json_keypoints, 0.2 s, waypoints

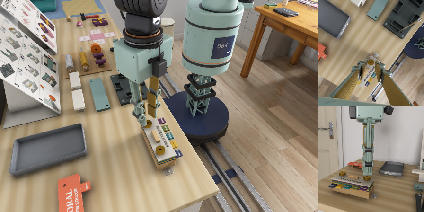R 506 -558 109, -1 1 -100, -42 91 1, 34. Camera 933 -697 552, -68 28 -68, 38 93 1
{"arm": {"points": [507.1, -558.6, 228.7, 517.4, -582.2, 108.5, 494.8, -533.7, 109.0]}}

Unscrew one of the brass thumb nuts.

{"arm": {"points": [507.0, -558.6, 223.8, 516.8, -583.3, 103.7, 497.2, -533.5, 103.8]}}
